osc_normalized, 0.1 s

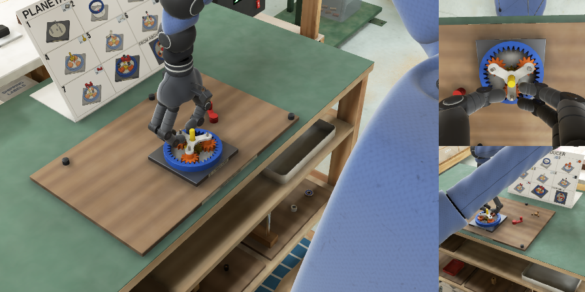R 638 -29 65, 1 0 -100, -4 100 0, 20, tips 0 -22 159, 15 21 160, -15 21 161. Camera -186 630 927, 55 -52 -65, -69 -72 -2

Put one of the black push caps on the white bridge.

[0.071, -0.028, 0.064, 0.000, 0.000, 0.000, 0.73, 0.000, 0.000, 0.000, 0.000, 0.000, 0.000, 0.000, 0.000, 0.000]
